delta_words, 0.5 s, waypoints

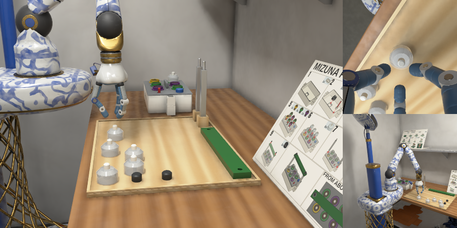R -170 301 1057, 1 100 0, 96 -1 27, 32, tips 0 -24 146, 21 12 147, -21 12 146. Base. Camera 394, 0 28 96, 100 0 0

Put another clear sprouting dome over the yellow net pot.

R down 42 away 4 cw 1 open 1t500501500i500500500m500500500 B500500500
